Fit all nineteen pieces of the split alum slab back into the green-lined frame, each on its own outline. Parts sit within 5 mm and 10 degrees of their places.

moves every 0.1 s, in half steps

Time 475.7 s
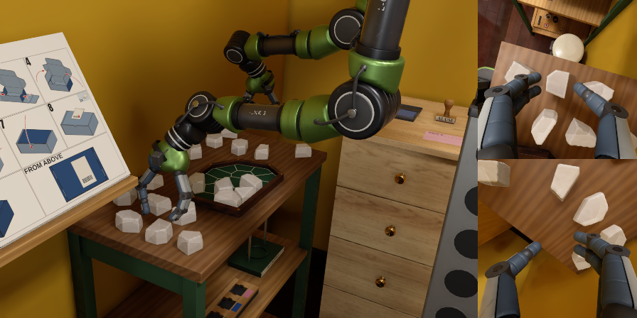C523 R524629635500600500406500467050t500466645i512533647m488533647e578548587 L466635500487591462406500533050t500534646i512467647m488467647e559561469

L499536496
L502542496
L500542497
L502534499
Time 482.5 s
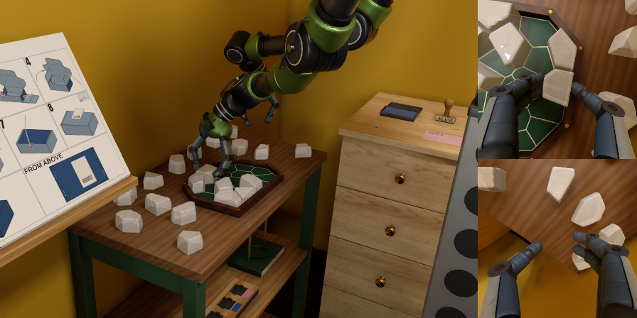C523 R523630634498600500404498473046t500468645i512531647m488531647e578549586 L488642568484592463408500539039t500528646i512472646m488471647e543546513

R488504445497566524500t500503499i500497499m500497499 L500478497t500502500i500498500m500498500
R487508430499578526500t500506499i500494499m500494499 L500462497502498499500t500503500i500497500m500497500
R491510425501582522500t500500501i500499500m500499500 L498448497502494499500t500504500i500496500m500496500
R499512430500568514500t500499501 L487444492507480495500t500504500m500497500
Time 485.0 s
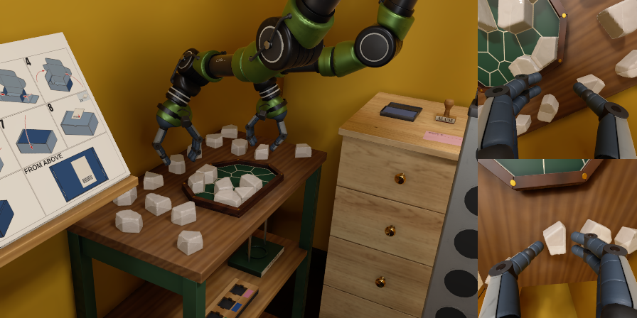C523 R527641612485599505406484531042t500470646i512529646m488529647e592556576 L470631563511599493408508462049t500533645i512468647m488467647e529543510

R502526499
hold
hold
L502498496
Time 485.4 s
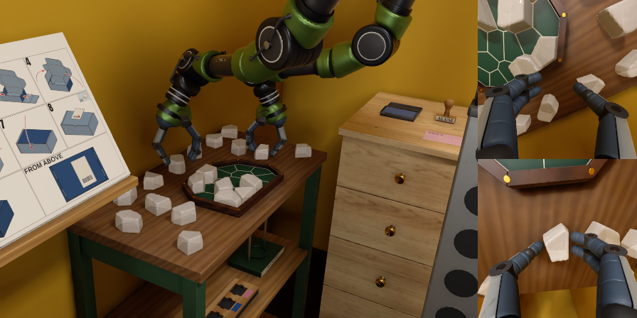C523 R527644612485599505406484531042t500470646i512529646m488529647e591556577 L470631563511599493408508462049t500533645i512468647m488467647e529543510

hold
hold
R500500497t500505500i500496500m500496500
Rm500495500
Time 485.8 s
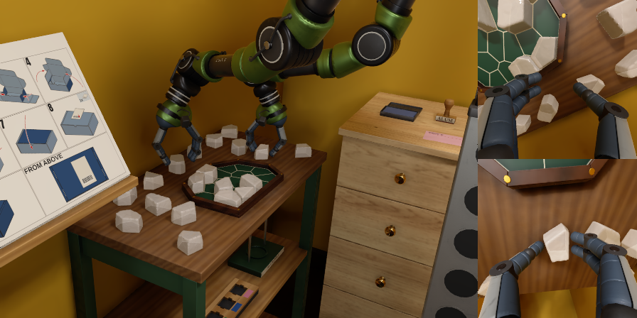C523 R527644612485599505406484531039t500472646i512528646m488528647e591556577 L470631563511599493408508462049t500533645i512468647m488467647e529543510

Rt500506500i500495500m500495500
R502500499t500506500i500496500m500495500
Rt500501500i500501500m500495500
Rt500502499i500499500m500499500
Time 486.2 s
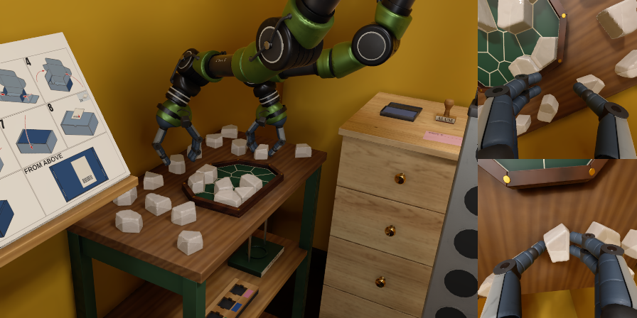C523 R527645612485599505406484531034t500475646i512526647m488524647e590556577 L470631563511599493408508462049t500533645i512468647m488467647e529543510

Rt500506498i500495499m500496499
R502496499t500510497i500492498m500494498
R502490499t500511497i500491498m500492498
R502480499
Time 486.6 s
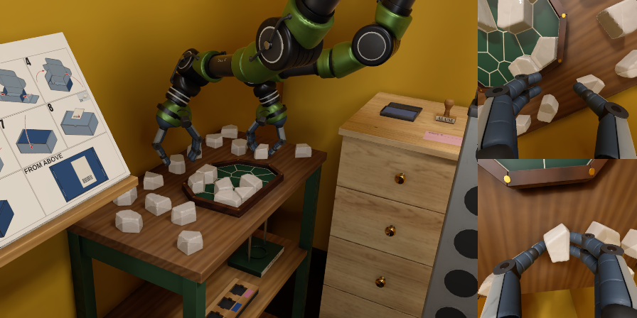C523 R527644612485599505406484531031t500476645i512525647m488524647e591556577 L470631563511599493408508462049t500533645i512468647m488467647e529543510

R495462503m500492498
R489446508
R478434518498504501500
R467430523501510504500
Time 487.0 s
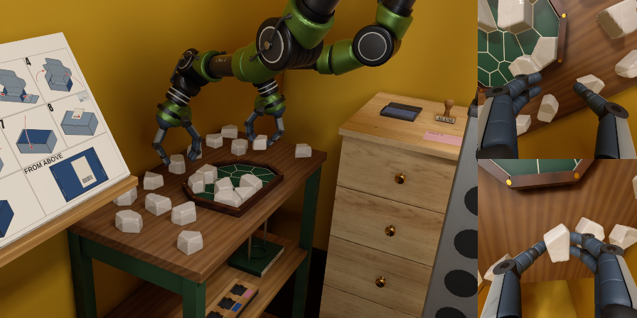C523 R525636614485599505407484532031t500476645i512525647m488524647e591556577 L470631563511599493408508462049t500533645i512468647m488467647e529543510

R459436512503530510500
R460448492506552515500
R464464459506580513500
R471480432505602507500
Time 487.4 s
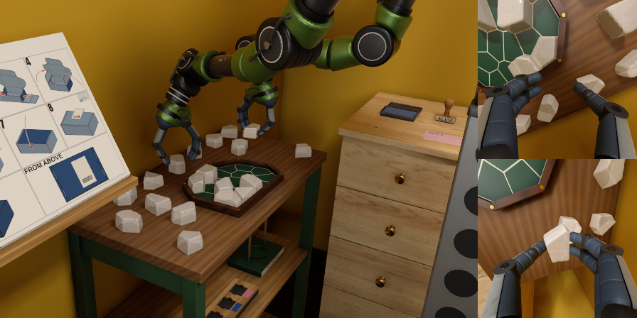C523 R518628613481597513421477557031t500476645i512525647m488524647e591556577 L470631563511599493408508462049t500533645i512468647m488467647e529543510

R475490413497616500500
R479498402491626494500
R480500399488628494500
R483504400487626495500
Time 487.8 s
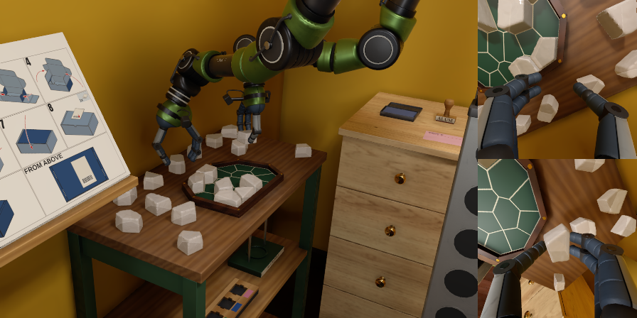C523 R515628598495598519474480595031t500476645i512525647m488524647e593557573 L470631563511599493408508462049t500533645i512468647m488467647e529543510

R485512410489610498500
R487522426493590500500
R492534451496560501500
R496542471496536501500
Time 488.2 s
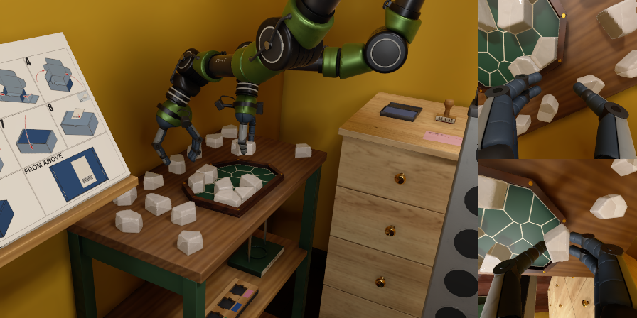C523 R513632587504599516520484597031t500476645i512525647m488524647e595558570 L470631563511599493408508462049t500533645i512468647m488467647e529543510

R499538488498516501500
R499530496
R500518497
hold
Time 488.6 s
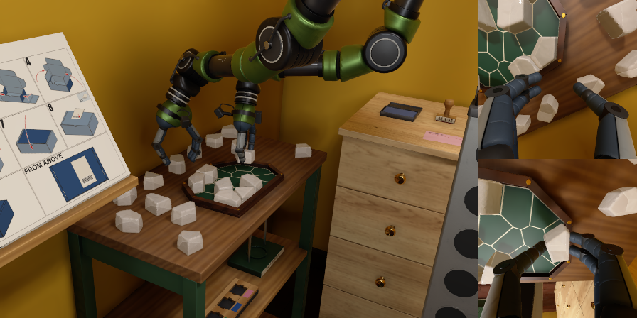C523 R512637586504599515525484596031t500476645i512525647m488524647e595558570 L470631563511599493408508462049t500533645i512468647m488467647e529543510

hold
hold
hold
hold
R501502502
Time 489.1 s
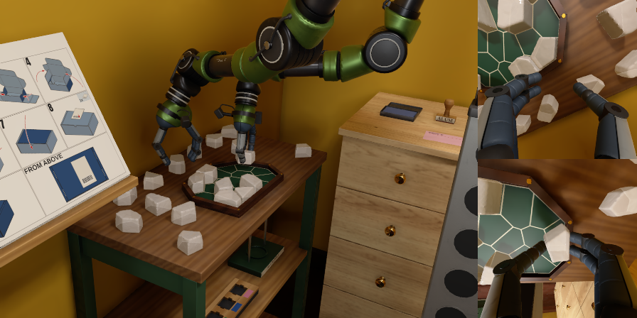C523 R512637586504599515525484596031t500476645i512525647m488524647e595558570 L470631563511599493408508462049t500533645i512468647m488467647e529543510

R501506502
R501514502
R502520499500498500500
R500522500
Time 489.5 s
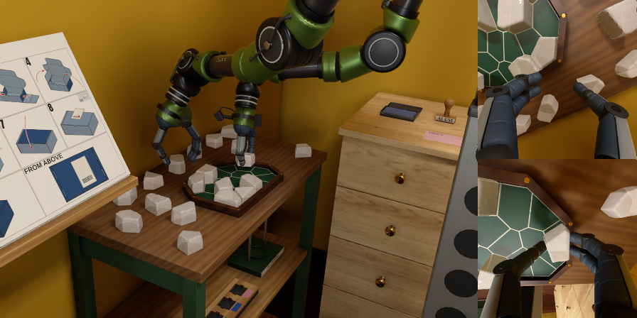C523 R512640586504599515524485596031t500476645i512525647m488524647e594557570 L470631563511599493408508462049t500533645i512468647m488467647e529543510

R501522502
R501516502
hold
hold
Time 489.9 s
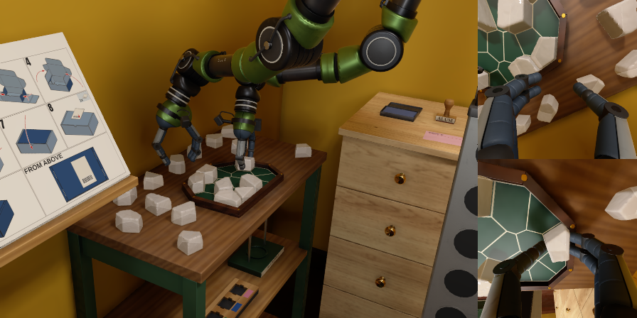C523 R512642587504599515524485596031t500476645i512525647m488524647e593557570 L470631563511599493408508462049t500533645i512468647m488467647e529543510

R502500499
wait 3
Rt500505499i500496499m500496499
R500496500t500501500i500499500m500499500
R502486499t500498500i500502500m500502500
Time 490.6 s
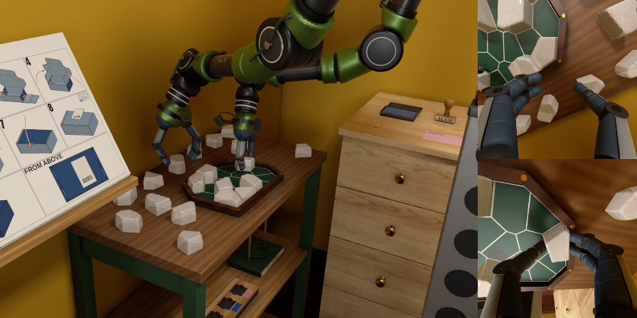C523 R512642587504599515524485596033t500475646i512526647m488524647e593557570 L470631563511599493408508462049t500533645i512468647m488467647e529543510

R500474500t500497500i500503500m500503500
R502454503500504500500t500496500i500504500m500504500
R499440513498508501500t500495500i500504500m500505500
R499438540497522502500
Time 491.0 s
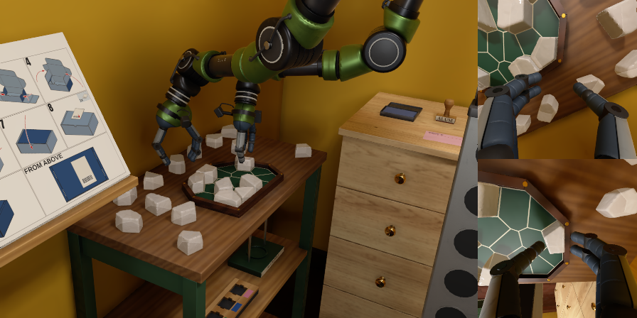C523 R512636588504599514526485595041t500471646i512529647m488529647e594557570 L470631563511599493408508462049t500533645i512468647m488467647e529543510

R497444571492540503500t500497500
R495462614489562505500
R492476643486578508500
R492488658485584510500
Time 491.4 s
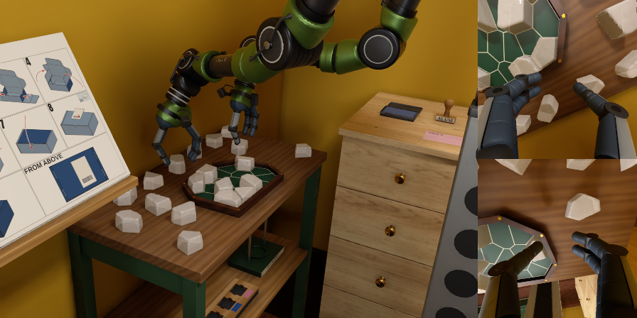C523 R511630605505600507557492582045t500469646i512530647m488530647e594557574 L470631563511599493408508462049t500533645i512468647m488467647e529543510

R492492651488582511500
R495496621493566510500
R498498587496548508500
R499498547499528506500
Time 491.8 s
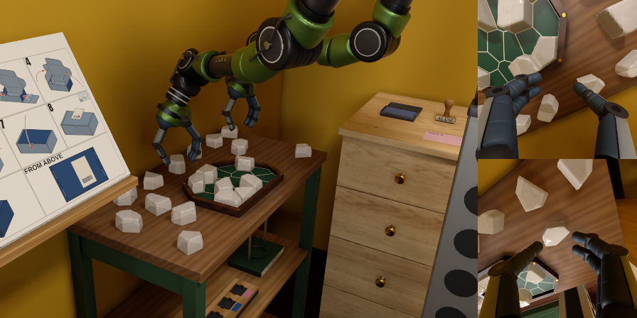C523 R510629625501600500582499557045t500469646i512530647m488530647e591555582 L470631563511599493408508462049t500533645i512468647m488467647e529543510

R501498522
hold
hold
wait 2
R500496497
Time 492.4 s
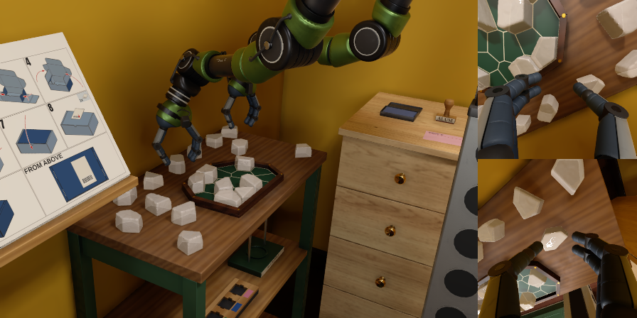C523 R510629626500600500584500554045t500469646i512530647m488530647e591555583 L470631563511599493408508462049t500533645i512468647m488467647e529543510

Re498514501 L502496499e502516496
Re502526499 Le504532492
Re503540498 Le509548489
Re503546498 Le508554487
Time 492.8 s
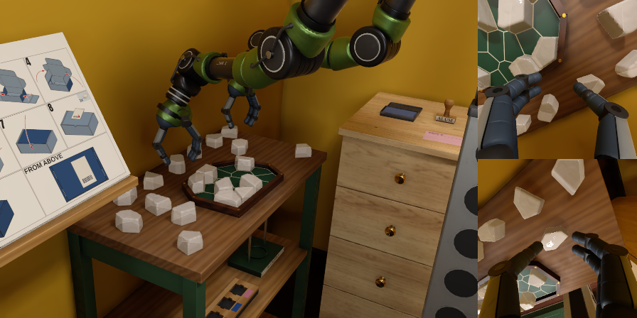C523 R510629626500600501584500554045t500469646i512530647m488530647e592558583 L470631563511599493408508462049t500533645i512468647m488467647e530548508

Re502548499 Le507556490
Re500548500 L500498497e506554491
Re500542500 Le503546493
R502498499e498532501 L500500497e502536496
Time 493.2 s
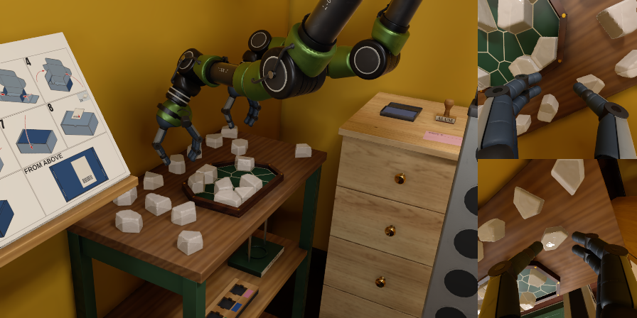C523 R510629626500600501584500554045t500469646i512530647m488530647e593566582 L470631563511599493408508462049t500533645i512468647m488467647e532557506

Re497520502 Le499522498
hold
hold
hold
hold
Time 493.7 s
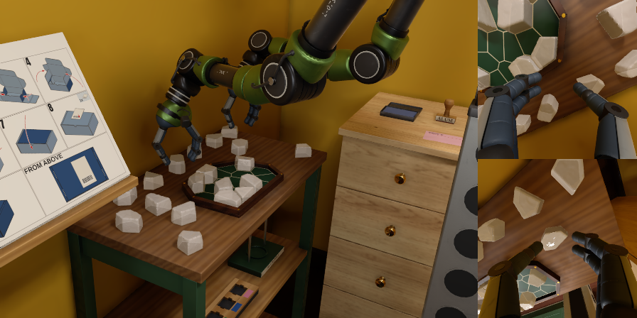C523 R510629626500600500584500554045t500469646i512530647m488530647e593569582 L470631563511599493408508462049t500533645i512468647m488467647e532560506

R500500497 L495500496506492501500
L485500493508480501500
L468500486518458504500
L453500482525436507500
